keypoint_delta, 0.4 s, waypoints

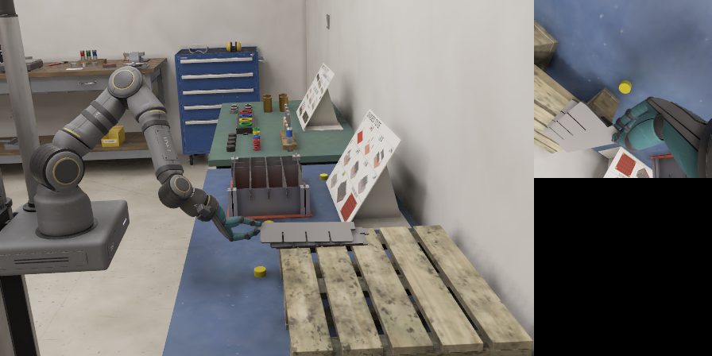R -42 543 1242, 100 0 10, -2 98 18, 0, tips 12 34 104, 20 44 105, 5 45 105. Base. Camera 1444, -1 32 95, 100 3 0

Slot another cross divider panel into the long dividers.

R500468493501501473501500496t502515494i498492497m499493496 B500500500
